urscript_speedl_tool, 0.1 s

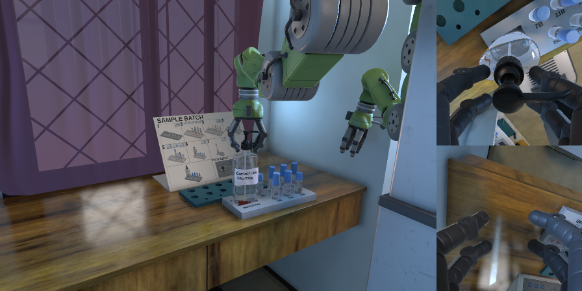R 493 285 1057, -16 98 12, -62 -1 -79, 41, tips 19 -29 146, 18 29 147, -18 29 146, -18 -29 146. L 91 237 900, 0 100 0, 100 0 -3, 40, tips 18 28 146, 18 -28 146, -18 -27 146, -18 28 146. Base. Camera 1206, 0 25 97, 100 -1 0

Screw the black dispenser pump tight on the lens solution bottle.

speedl(in_tool([0.000, 0.000, 0.000, 0.00, 0.00, 0.00]), a=5) # right
rq_move(172) # right
set_thumb([0.000, 0.000, 0.000]) # right
set_index([0.000, 0.000, 0.000]) # right
set_middle([0.000, 0.000, 0.000]) # right
set_ring([0.000, 0.000, 0.000]) # right
speedl(in_tool([0.000, 0.000, 0.000, 0.01, 0.01, -0.10]), a=5) # left
rq_move(174) # left
set_thumb([0.000, 0.000, 0.000]) # left
set_index([0.000, 0.000, 0.000]) # left
set_middle([0.000, 0.000, 0.000]) # left
set_ring([0.000, 0.000, 0.000]) # left
set_base([0.000, 0.000, 0.00])
